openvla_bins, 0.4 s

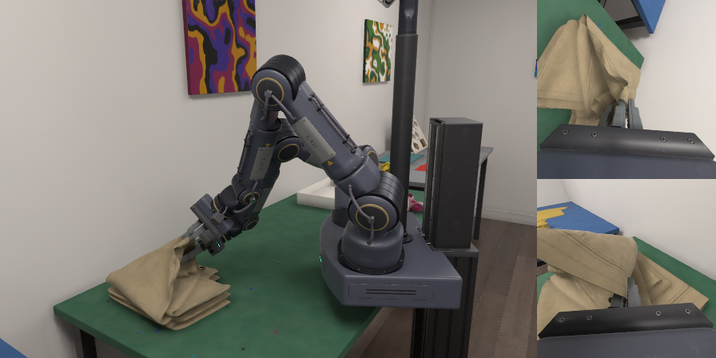R -254 235 1236, -81 53 -22, -39 -22 90, 4. L -219 157 1129, -74 61 30, -65 -76 -7, 3. Base. Camera 1416, -2 -97 -24

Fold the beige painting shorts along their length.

119 121 154 128 102 120 13 131 128 155 127 113 124 13 128 128 128
